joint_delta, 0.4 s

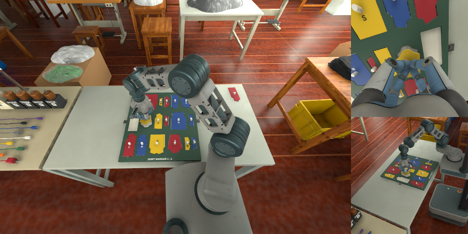R joints 19 -74 37 89 0 54 28, 474 305 60, 0 0 -100, 89 45 1, 6, tips 0 -10 158, 13 0 157, 0 14 158, -12 0 156. Torso joints 580. Base. Head -4 56. Camera 11 158 720, 56 -4 -83, -7 -100 0

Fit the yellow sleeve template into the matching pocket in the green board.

R502496512509502481503494t500514492i478502486m501475485r521502487 B500500500
